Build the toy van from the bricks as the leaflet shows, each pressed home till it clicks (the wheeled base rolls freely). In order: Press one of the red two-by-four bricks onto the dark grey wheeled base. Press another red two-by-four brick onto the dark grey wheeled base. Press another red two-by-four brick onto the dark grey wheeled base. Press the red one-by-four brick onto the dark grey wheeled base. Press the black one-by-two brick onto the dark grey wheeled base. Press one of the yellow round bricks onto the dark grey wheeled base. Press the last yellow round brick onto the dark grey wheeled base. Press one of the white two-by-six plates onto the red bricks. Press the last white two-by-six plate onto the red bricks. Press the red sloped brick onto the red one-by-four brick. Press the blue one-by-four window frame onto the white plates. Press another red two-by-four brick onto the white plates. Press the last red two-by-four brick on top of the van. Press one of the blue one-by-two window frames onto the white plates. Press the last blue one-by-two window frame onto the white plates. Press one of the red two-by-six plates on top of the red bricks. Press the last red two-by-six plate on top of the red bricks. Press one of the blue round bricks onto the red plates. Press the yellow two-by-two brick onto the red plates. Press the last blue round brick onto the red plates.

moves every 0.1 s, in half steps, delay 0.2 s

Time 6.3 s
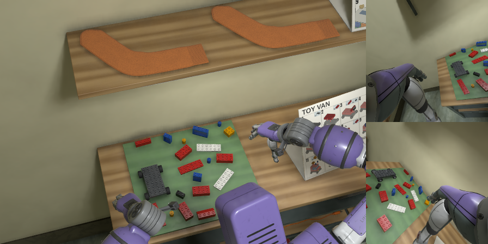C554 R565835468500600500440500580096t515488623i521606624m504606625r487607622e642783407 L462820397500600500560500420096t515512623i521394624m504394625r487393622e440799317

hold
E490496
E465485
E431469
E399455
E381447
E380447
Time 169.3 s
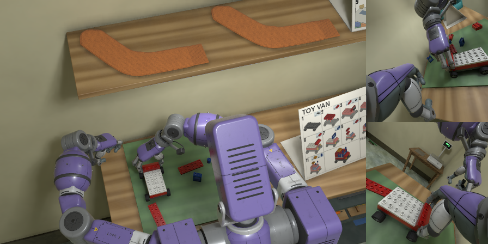C554 R466878475501600501404502474057t515509625i523581625m506582625r490543556e559824466 L429869480500600500431500428025t516481607i516425608m506457574r490460566e420824392

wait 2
R502504501
R502502501t502533493i499483498m500484496
Rt501512499i500494500m500494499
Rt500499500i500501500m500501500
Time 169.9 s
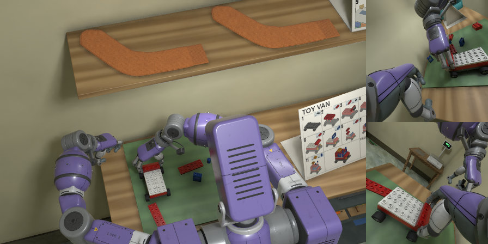C554 R466878475501600501404502474057t515509625i523581625m506582625r490543556e559824466 L429869480500600500431500428025t516481607i516425608m506457574r490460566e420824392

Rt500499500i500501500
Rt500498500i500501500m500501500
R500500500t500498500i500502500m500501500
Rt500494500i500505500m500505500r500499502
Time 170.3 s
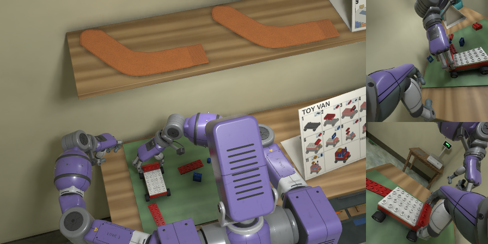C554 R466878475502600501404502474062t515507624i524584625m506584625r490543556e559824466 L429869480500600500431500428025t516481607i516425608m506457574r490460566e420824392

Rt500493500i500509500m500510500r500499505
Rt500496500i500506500m500507500r500497506
Rt500499500i500502500m500502500r500498506
R500496500t500501500r500499505
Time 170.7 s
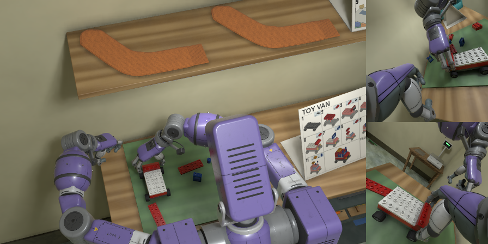C554 R466878475502600501404502474075t515501625i524591625m506591625r490542559e559824466 L429869480500600500431500428025t516481607i516425608m506457574r490460566e420824392

R500474500r500500504
R501452502500502500500
R510454509500516500500
R520472518499530502500t500502500i500496500m500497500e535468514
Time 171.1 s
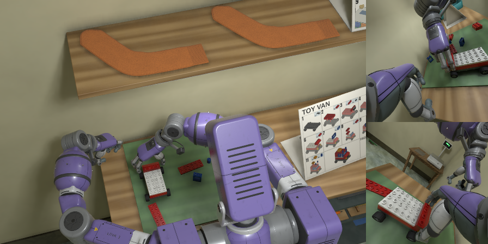C554 R466873475502600501403502474075t515501624i524591625m506591625r490540566e559822466 L429869480500600500431500428025t516481607i516425608m506457574r490460566e420824392

R528490525499536502500t500508500i500491500m500492500
R530494527499538502500t500511500i500487500m500488500
R530498527500540500500t500511500i500487500m500488500
R530498527500538500500t500510500i500488500m500488500
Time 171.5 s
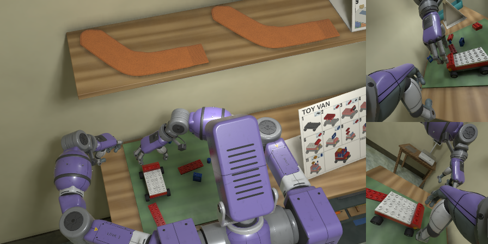C554 R470869479501600501400501494064t515506625i524585625m506586625r490540566e567816469 L430869480500600500431500428025t516481607i516425608m506457574r490460566e420824392

R532500528500538500500t500510500i500490500m500488500
R532500528499540502500t500510500i500495500m500495500
R530502527499540502500t500505500i500499500e526478503
R530502527499540502500t501508498i499494499m500495498r500500499
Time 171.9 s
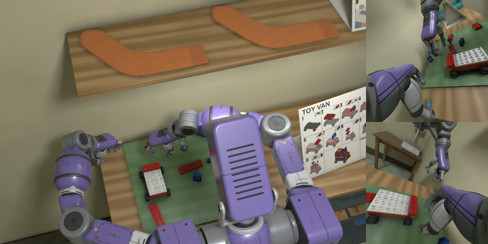C554 R477869485501600501402501522036t515519625i524570625m506571625r490540566e574813470 L429869480500600500431500428025t516481607i516425608m506457574r490460566e420824392

R530502525500538500500t500501500i500499500m500498500r500500501
R530502525500538500500t501506499i500497500m500497500r500500499
R530502527502538501500t501516496i499493498m500494498r500500498
R530504527502538501500t500502500i500499500m500499500r500500501
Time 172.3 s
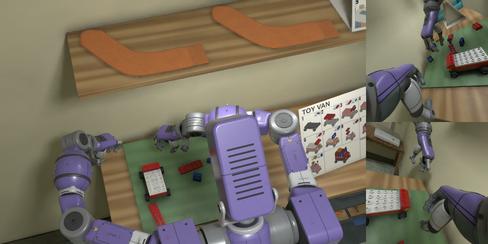C554 R484869491500600500414500551027t515526624i524567625m506568625r490540566e579809471 L429869480500600500431500428025t516481607i516425608m506457574r490460566e420824392

R532504528500540500500t499495501i500503501m500502501r500500501
R532502528500540500500e508492500
R530502527500540500500e506492500
R530502527502538501500e506494500
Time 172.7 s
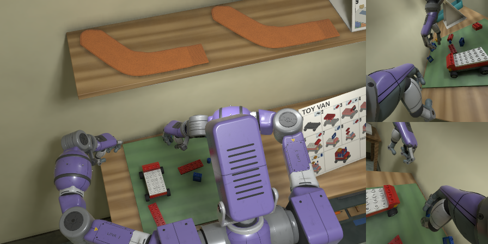C554 R489870496500600501429499570023t515529624i523566625m506567625r490540566e582809471 L429869480500600500431500428025t516481607i516425608m506457574r490460566e420824392

R530506525502538501500e500498500
R530506525502538501500
R530506527500540500500
R530506527500540500500
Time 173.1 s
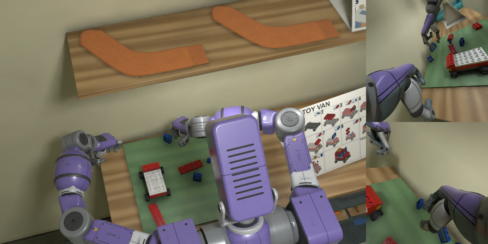C554 R496871502499600502450498587027t515526624i523568626m506568625r490540566e582808471 L429869480500600500431500428025t516481607i516425608m506457574r490460566e420824392

R530504527500538500500
R530504527502538501500
R530504527502538499500
R528506525502538499500e490502499
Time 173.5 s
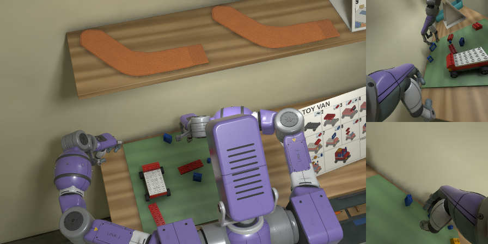C554 R502872507499600502476498597027t515526624i523568626m506568625r490540566e582809471 L429869480500600500431500428025t516481607i516425608m506457574r490460566e420824392

R530508525501538498500e484500499
R530508527500538500500e490504499
R538510536502540501500e492506500
R543514537502538501500
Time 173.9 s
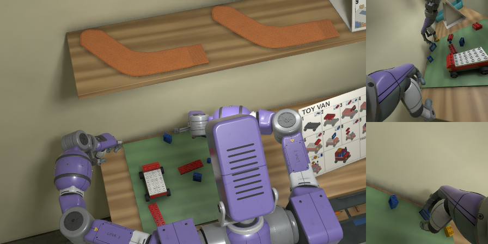C554 R509873513500600503507497600027t515526624i523568626m506568625r490540566e580810471 L429869480500600500431500428025t516481607i516425608m506457574r490460566e420824392

R543518537501532498500
R536522533501524498500
R521516521500514500500
hold
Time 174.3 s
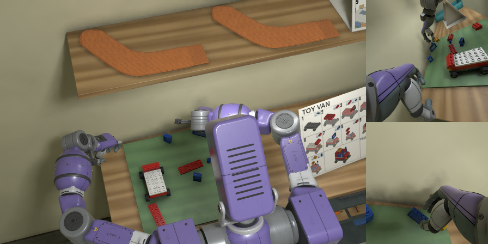C554 R516876520501600503528497596027t515526624i523568626m506568625r490540566e579813471 L429869480500600500431500428025t516481607i516425608m506457574r490460566e420824392

hold
hold
hold
R501522498
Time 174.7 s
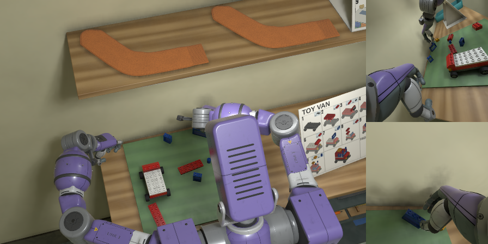C554 R518878522501600503532497595027t515526624i523568626m506568625r490540566e579813471 L429869480500600500431500428025t516481607i516425608m506457574r490460566e420824392

R499540496t500502500i500496500m500497500
R501538498t500504500i500494500m500495500
R500520500502500501500i500494500
Rt500504501i500494500m500495500
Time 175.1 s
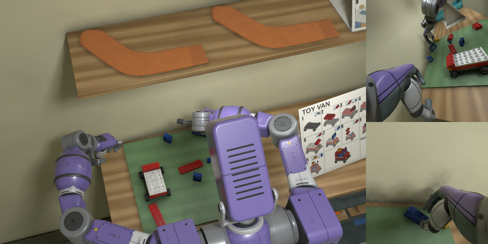C554 R518883521501600503532497595022t515527624i523565626m506565625r490540566e579817471 L429869480500600500431500428025t516481607i516425608m506457574r490460566e420824392

Rt500503500i500494499m500495500
Rt500504500i500494500m500495500
Rt500501500i500498500m500495500
Rt501502500m500499500
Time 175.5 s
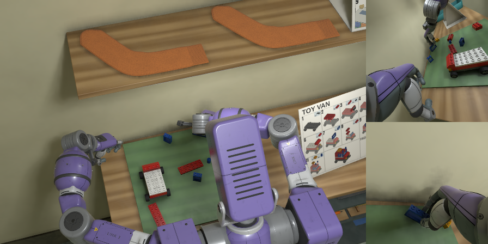C554 R518884521501600504532496595013t515530625i524558626m506559626r490540566e579817471 L429869480500600500431500428025t516481607i516425608m506457574r490460566e420824392

Rt501508498i499497498m500498498r500500499
Rt502514496i499494498m500496498r500500497
Rt501516495i499493497m500494497
R498498499r500500497
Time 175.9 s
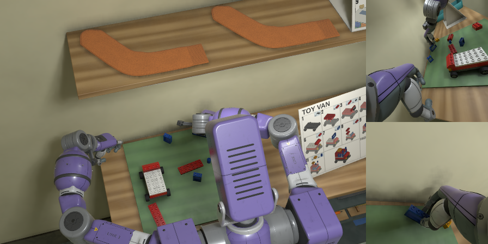C554 R518884521501600504532496595012t515532624i523558625m506559625r490540565e579817471 L429869480500600500431500428025t516481607i516425608m506457574r490460566e420824392

R496488493500490500500i499491497m499493497r500500497
R492478485500478500500e520480502
R488478476498470499500r500500497e525472501
R486484469498466499500
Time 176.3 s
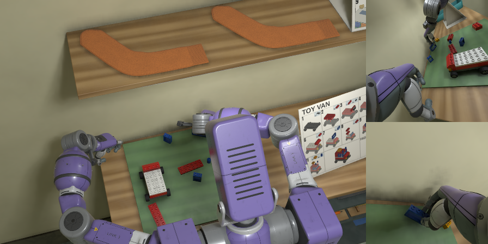C554 R517882520501600504525496597011t514532624i524557625m506559625r490540561e581815471 L429869480500600500431500428025t516481607i516425608m506457574r490460566e420824392

R483490466498464499500m500493497r500501497
R483494466498464501500
R481498465498462501500
R483500466498464499500t502515495r500501498
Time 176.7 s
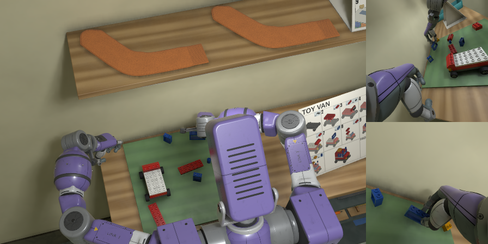C554 R514879513500600503501497600011t514532624i524557625m506559625r490541558e586812471 L429869480500600500431500428025t516481607i516425608m506457574r490460566e420824392

R483508466498468499500
R485514471498476499500
R492512483498486499500
R498506493
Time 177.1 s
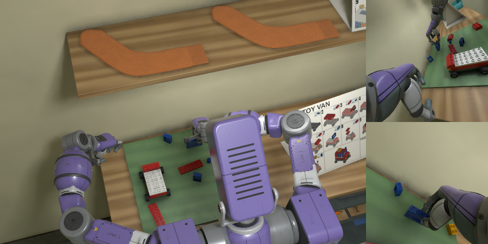C554 R510881506500600502477498597010t514532624i524557625m506559625r490542556e589813471 L429869480500600500431500428025t516481607i516425608m506457574r490460566e420824392

hold
hold
R500508500503506503500
R499514498505510504500
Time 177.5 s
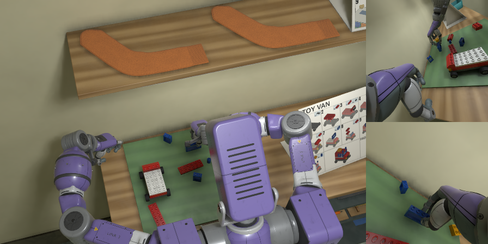C554 R510881506500600502476498597010t514532624i524557625m506559625r490542556e589813471 L429869480500600500431500428025t516481607i516425608m506457574r490460566e420824392

R499516498e494504500
R500512500
hold
R500502500
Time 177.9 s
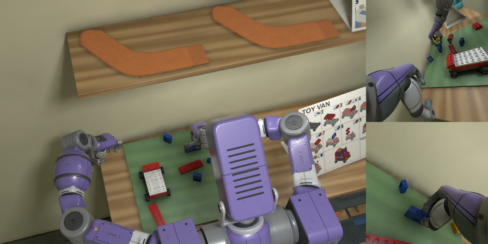C554 R510884505499600504480496598010t514532624i524557625m506559625r490542556e588814471 L429869480500600500431500428025t516481607i516425608m506457574r490460566e420824392

hold
Rt503515496i498492497r500501500
Rt502511497i498494498m500495498
Rt501504499i499498499m500498499
Rt500499500i500501500m500501500r500499500
Rt500499500i501501500m500501500
Rt500498500i501502500m500502500
Rt500498500i500502500m500503500
Rt500495500i500507500m500506500r500500502
Rt500495500i499509500m500507500r500499505
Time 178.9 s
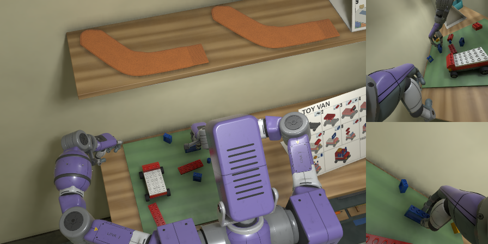C554 R510884505499600504480496598015t514530624i525559626m506561625r490542556e588815471 L429869480500600500431500428025t516481607i516425608m506457574r490460566e420824392

Rt501497500r500499506
Rr500499506
Ri500501500r500499505
hold
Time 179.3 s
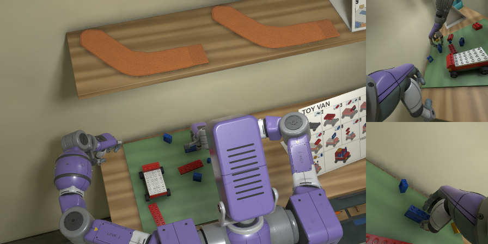C554 R510884505499600504480496598028t515525624i524568626m506568625r490541562e588815471 L429869480500600500431500428025t516481607i516425608m506457574r490460566e420824392

R500496500r500500502
R500476500
R500458500r500500501
R500464500
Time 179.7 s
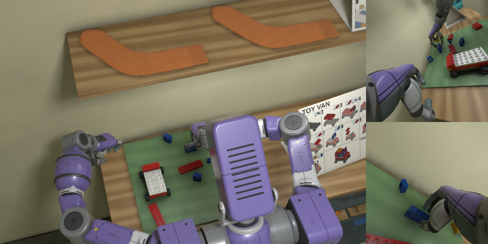C554 R510884505499600504480496598028t515525624i524568626m506568625r490540565e588814471 L429869480500600500431500428025t516481607i516425608m506457574r490460566e420824392

hold
hold
hold
Lt501500501i500499502
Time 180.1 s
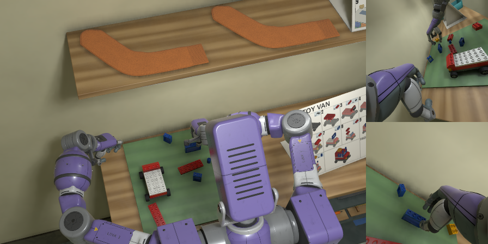C554 R510878506499600504480496598028t515525624i524568626m506568625r490540566e589812471 L429869480500600500431500428025t516481607i516425608m506457574r490460566e420824392

R500500500 Lt502504508i499493510
Lt501514515i498481516
Lt501524515i499476513
Lt498526508i500482506
Lt499517501i501492501
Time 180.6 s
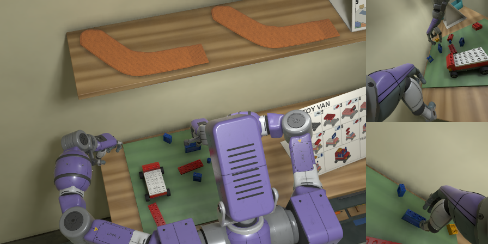C554 R510878506499600504480496598028t515525624i524569626m506568625r490540566e589812471 L429869480500600500431500428049t518495622i514406624m506457574r490460566e420824392

Lt498508499i501495499
hold
hold
hold
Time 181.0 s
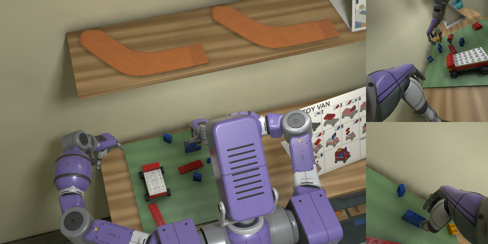C554 R510878506499600504480496598028t515525624i524568626m506568625r490540566e589812471 L429869480500600500431500428072t515512623i515395624m506457574r490460566e420824392

Rt504502500i500504500m500501500
Rt527514498i502523500m500512503r500499507
Rt546534486i502546493m500542502r498508533
Rt546551469i502563476m499569487r495549553
Rt521559457m498565477r492593531
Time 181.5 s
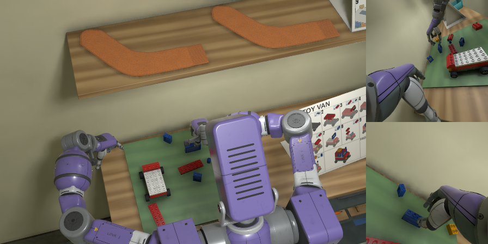C554 R510878506499600504480496598035t542538623i526592625m507584629r490539578e589812471 L429869480500600500431500428072t515512623i515394624m506457574r490460566e420824392

Rt495549461i500524483m498543474r492590500
Rt486528478i500508492r499554481
Rt491510493i499500501m499505495
Rt497494506i493478517m499479515r502495504
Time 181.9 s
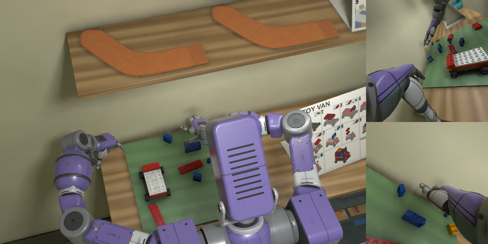C554 R510878506499600504480496598030t561601576i526639602m505652603r481636606e589812471 L429869480500600500431500428072t515512623i515394624m506457574r490460566e420824392

Rt495479512i490445527m499431522r502453518
Rt485465512i493422520m501401490r505412497
Rt473457502i498432505m502420459r507415459
Rt471464495i501461497m503461452r506451451
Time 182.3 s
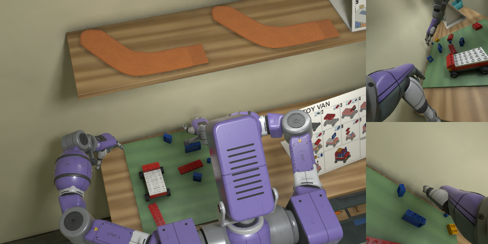C554 R510878506499600504480496598000t551584587i517588628m504582622r484588620e589812471 L429869480500600500431500428072t515512623i515394624m506457574r490460566e420824392

Rt479475493
Rt491489496i500496499r500498491
Rt496497497r500500494
R499498487500496500500t498498499 L513502504500502500500t500495501i500505501
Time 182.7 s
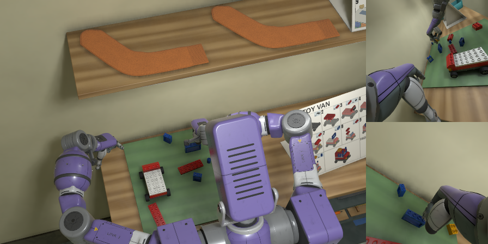C554 R510878506499600504480496598000t523546582i517550625m506544575r490539571e589812471 L429869480500600500431500428072t515512623i515394624m506457574r490460566e420824392

R499494466500488500500r500501497 L536504512500508500500t500489502i500511502
R499490446500478500500e523486498 L565506521500514500500t500487501i500508501
R500488427498472499500e528480498 L590506528500518500500t500494500i500506500
R500486413498466499500e526482497 L605506532500522500500t500497500i500505500
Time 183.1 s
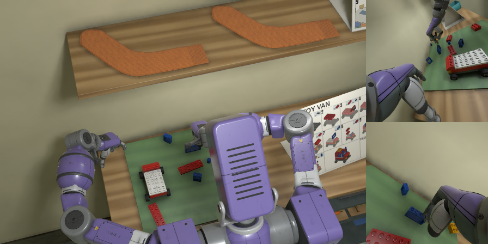C554 R510877499498600504472496596000t521545581i517548625m507543575r490540566e591811471 L436870482500600500427500431057t515502625i515404625m506457574r490460566e421825395

R499484408498464499500e524484496 L609506535500524500500t500497500i500505500
R499486410496466499500e520490497 L607506535501522498500t500486501i500514501m500500498r500500498
R497484410496466499500e513488498 L609506535501522498500t500497500i500504500m500499500r500499500
R497486408497464497500e509484498 L609508535501522498500t500502500i500497500m500500501r500500501
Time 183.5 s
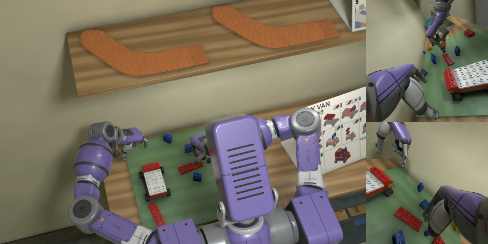C554 R510874481498600502450497587000t521544581i517548625m507543575r490540566e596807470 L458871489501600500417500444046t515496625i515412626m506457574r490460566e427827405

R499486410499464498500e499484498 L607506535502524501500m500500501r500500501
R498486412499468498500e496486499 L607506535502524499500e553504563
R499486410498470499500e490490499 L609510533501524498500e560502565
R497486422498478499500e485488500 L605508534501520498500
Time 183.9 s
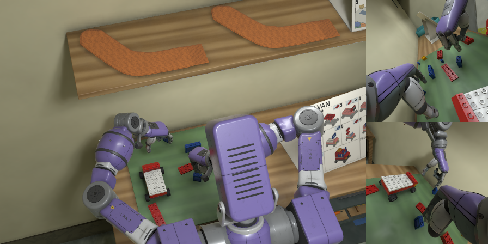C554 R509871462499600501430499572000t521544581i517548625m507543575r490540566e596805470 L480873496501600500409501459049t515497625i515409626m506456574r490460566e437829419

R499492437498484499500 L603516532500516500500
R499494460 L587518529502512501500
R499496481 L565522521502508501500
L540520513
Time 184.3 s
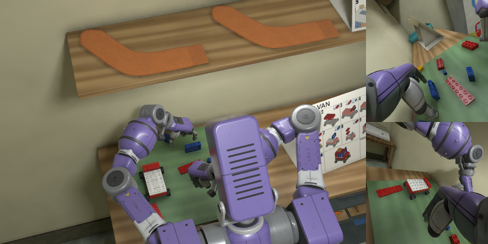C554 R509869449499600500422499563000t521544581i517548625m507543575r490540566e593803470 L501875503501600500405501470050t515497625i515409626m506456574r490460566e450829430

L515510506500502500500
L504504501
hold
hold
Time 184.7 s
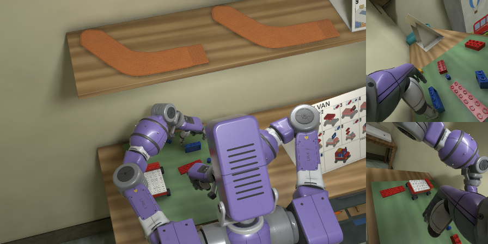C554 R509869448499600500422499563000t521544581i517548625m507543575r490540566e593803470 L506878504501600500404501473050t515497625i515409626m506456574r490460566e455830433

L498524499
L498548499
L499560498501502498500
L501550498i500501500
L500534500t500494500i500507500
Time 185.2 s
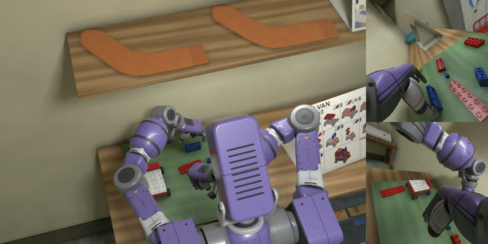C554 R509869448499600500422499563000t521544581i517548625m507543575r490540566e593803470 L506884504502600500404502473050t515497625i515409626m506456574r490460566e456835432

L502516501t500491500i500511500
Lt500491500i500511500
Lt500496500i500506500
Lt500498500i500503500
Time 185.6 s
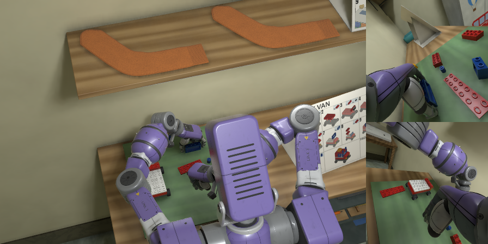C554 R509869448499600500422499563000t521544581i517548625m507543575r490540566e593803470 L506890504502600501404502473041t515492625i515416626m506456574r490460566e457837432

Lt500492499i500508499m500500497r500500497
Lt501487499i501513499
Lm500500497r500500497
Lt500484499i501515499m500500497r500500497
